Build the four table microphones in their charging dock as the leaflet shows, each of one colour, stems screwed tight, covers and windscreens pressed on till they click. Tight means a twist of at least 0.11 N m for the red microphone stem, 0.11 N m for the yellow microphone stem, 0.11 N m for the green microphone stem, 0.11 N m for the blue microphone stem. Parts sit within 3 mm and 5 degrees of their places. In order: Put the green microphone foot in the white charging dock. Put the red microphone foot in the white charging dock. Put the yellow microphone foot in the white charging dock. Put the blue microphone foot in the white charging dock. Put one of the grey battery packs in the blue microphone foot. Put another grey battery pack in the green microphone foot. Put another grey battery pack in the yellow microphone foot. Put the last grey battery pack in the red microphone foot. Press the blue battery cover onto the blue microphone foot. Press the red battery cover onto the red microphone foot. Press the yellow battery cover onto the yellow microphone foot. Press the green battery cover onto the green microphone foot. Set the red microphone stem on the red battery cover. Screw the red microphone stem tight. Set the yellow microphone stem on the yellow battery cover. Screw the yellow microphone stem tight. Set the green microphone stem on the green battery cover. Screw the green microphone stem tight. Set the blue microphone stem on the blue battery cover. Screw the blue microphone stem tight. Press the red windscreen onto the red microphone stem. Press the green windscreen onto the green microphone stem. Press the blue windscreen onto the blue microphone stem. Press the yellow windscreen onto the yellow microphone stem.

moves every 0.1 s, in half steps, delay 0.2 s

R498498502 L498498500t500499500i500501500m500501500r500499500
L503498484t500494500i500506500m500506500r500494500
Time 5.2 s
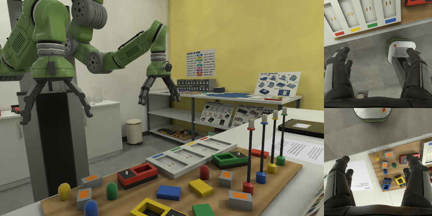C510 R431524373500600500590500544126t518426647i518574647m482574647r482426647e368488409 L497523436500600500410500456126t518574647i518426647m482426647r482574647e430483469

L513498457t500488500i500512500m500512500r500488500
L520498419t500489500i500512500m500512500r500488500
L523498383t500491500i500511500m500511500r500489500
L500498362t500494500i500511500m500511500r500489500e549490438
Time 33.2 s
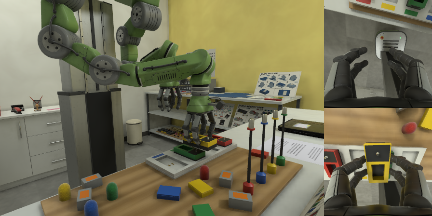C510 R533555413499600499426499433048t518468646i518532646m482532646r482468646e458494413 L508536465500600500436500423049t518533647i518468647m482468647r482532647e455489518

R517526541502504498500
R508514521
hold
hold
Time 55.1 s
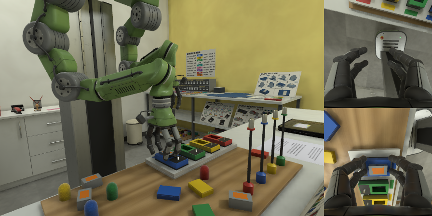C510 R498561397500600500437500577055t518464647i518535646m482538646r482462646e423506411 L508536465500600500436500423049t518533647i518468647m482468647r482532647e455489518

R520488475500468500500m500499500
R533500458500448500500
R544500445500432500500
R553500436500418500500
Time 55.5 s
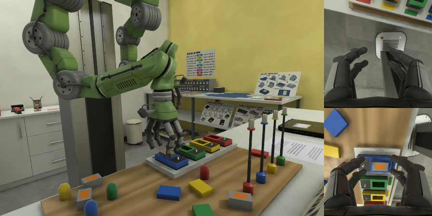C510 R502556392500600500421500562058t518463647i518537647m482537646r482463646e428505410 L508536465500600500436500423049t518533647i518468647m482468647r482532647e455489518

R557498430498410500500
R560498428498406500500
R560498426498404498500
R558498426500406498500
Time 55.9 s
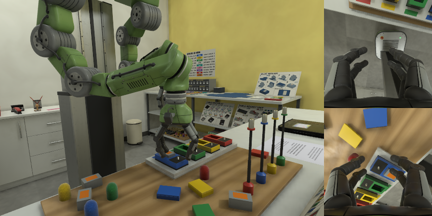C510 R512556380499600500401499513058t518463647i518537647m482537646r482463646e442501404 L508536465500600500436500423049t518533647i518468647m482468647r482532647e455489518

R558498426500404498500
R558498428498404498500
R557498430498406498500
R553498436498416498500
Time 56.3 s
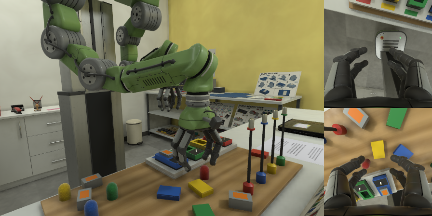C510 R524557365499600501415500448058t518463647i518537647m482537646r482463646e457495395 L508536465500600500436500423049t518533647i518468647m482468647r482532647e455489518

R546500443498428498500
R533508460498446498500
R520516475498464498500
R509514489500482498500
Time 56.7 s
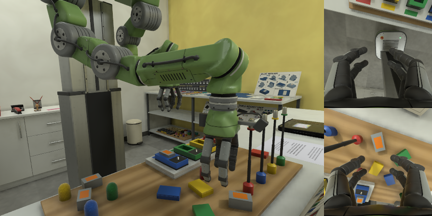C510 R535557351499600500459500409058t518463647i518537647m482537646r482463646e468487387 L508536465500600500436500423049t518533647i518468647m482468647r482532647e455489518

R502506496
hold
hold
R498522502t500503500i500497500m500497500r500503500
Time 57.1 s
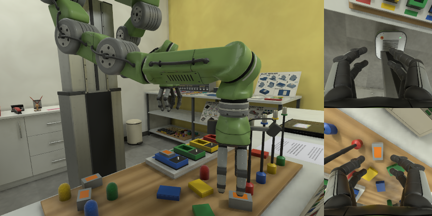C510 R536559349499600501467500406058t518463647i518537647m482537646r482463646e470486386 L508536465500600500436500423049t518533647i518468647m482468647r482532647e455489518

R498542504t500505500i500495500m500495500r500505500
R498544504i500495500
R500528502t500505500i500495500m500495500r500505500
R498514500t500505500i500495500m500495500r500505500
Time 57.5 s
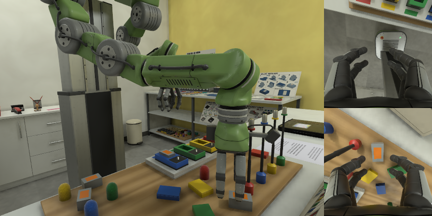C510 R536565350499600501467500406052t518466647i518534647m482534647r482466646e470488386 L508536465500600500436500423049t518533647i518468647m482468647r482532647e455489518

Rt500505500i500495500m500495500r500505500
R498500500t500505500i500495500m500495500r500505500
R498500502t500505500i500495500m500495500r500505500
Rt500505500i500495500m500495500r500505500
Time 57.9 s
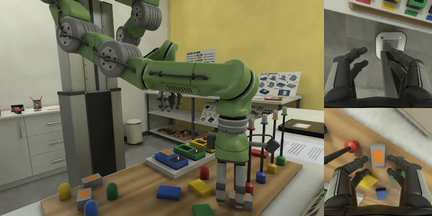C510 R536568350499600500467500406041t518472647i518528647m482529647r482471646e470488385 L508536465500600500436500423049t518533647i518468647m482468647r482532647e455489518

R498500500t500505500i500495500m500495500r500505500
Rt500505500i500495500m500495500r500505500
Rt500505500i500495500m500495500r500505500
Rt501500500i500499500m500495500r500505500
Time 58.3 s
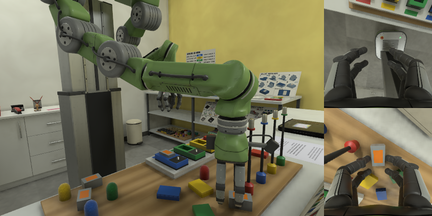C510 R536568350499600500467500406028t518478647i518523647m482523647r482477646e470488385 L508536465500600500436500423049t518533647i518468647m482468647r482532647e455489518

Rm500495500r500505500
Rt500500499m500495500r500505500
Rm500495500r500505500
Rm500495500r500505500
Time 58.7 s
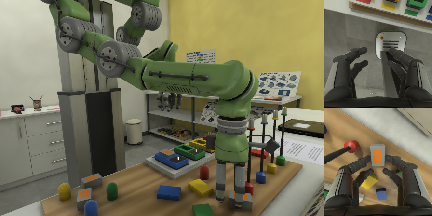C510 R536568350499600500467500406028t519478647i518522647m482517647r482483646e470488385 L508536465500600500436500423049t518533647i518468647m482468647r482532647e455489518

Rm500495500r500505500
Rm500495500r500505500
Rm500495500r500505500
Rm500495500r500505500
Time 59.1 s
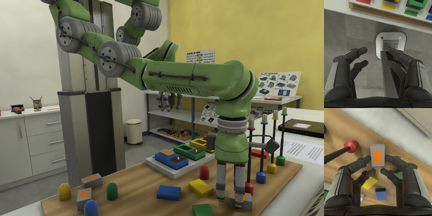C510 R536568350499600500467500406028t518478646i518522647m482511647r482488647e470488385 L508536465500600500436500423049t518533647i518468647m482468647r482532647e455489518

Rm500495500r500505500
Ri500498499m500499499r500501499
Rt500507498i500488496m500491495r500509495
R496494504500502500500t500514495i500478492m500482490r500518490
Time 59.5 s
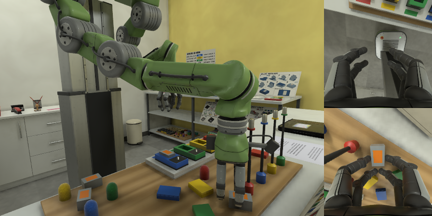C510 R536568350499600500467500406028t518478646i518522647m482507647r482493647e470488385 L508536465500600500436500423049t518533647i518468647m482468647r482532647e455489518

R487468517500516500500t500519492i500473488m500476486r500524486
R474442532500534500500i500474489
R460432553500554500500
R448442572500566500500t500518493
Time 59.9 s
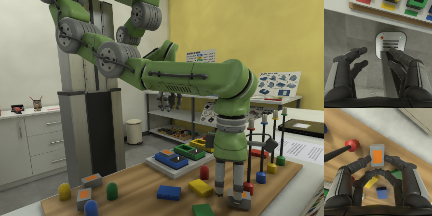C510 R535564352500600500460500408024t518479646i518520646m482505645r482495645e466490388 L508536464500600500436500423049t518533647i518468647m482468647r482532647e455489518

R443464588500558500500
R445486596500540502500
R450498603502522502500
R458502607
